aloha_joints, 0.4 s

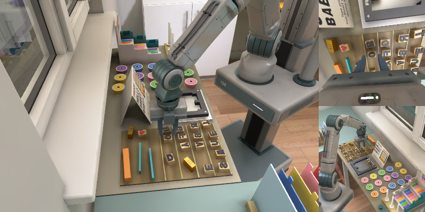R joints -24 36 -19 99 15 48 -64, 579 90 52, 0 0 -100, -89 46 0, 35. Torso joints 453. Base. Camera 883 545 633, -39 -65 -65, -85 53 -2
[-0.416, 0.629, -0.335, 1.723, 0.261, 0.837, -1.125, 0.32, 0.453, 0.000, 0.000, 0.000]

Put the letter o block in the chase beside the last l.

[-0.408, 0.648, -0.324, 1.731, 0.268, 0.807, -1.132, 0.32, 0.453, 0.000, 0.000, 0.000]
